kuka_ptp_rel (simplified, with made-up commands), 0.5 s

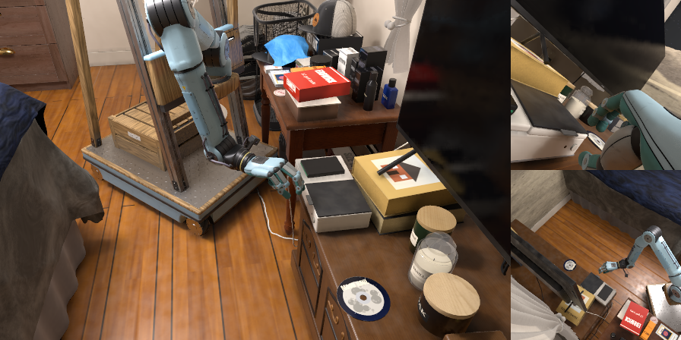R joints 62 54 19 125 -52 -69 -8, 809 -330 90, 72 4 -69, 69 3 72, 36, tips 15 21 125, 24 72 125, 6 72 125, -10 40 66, -21 39 60. Torso joints 267. Camera 1222 -1065 778, -48 65 -59, 81 59 0

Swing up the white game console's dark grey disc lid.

PTP_REL {A1 -3.62, A2 4.47, A3 1.46, A4 -4.38, A5 2.93, A6 -0.61, A7 -1.98}
GRIP(35.8)
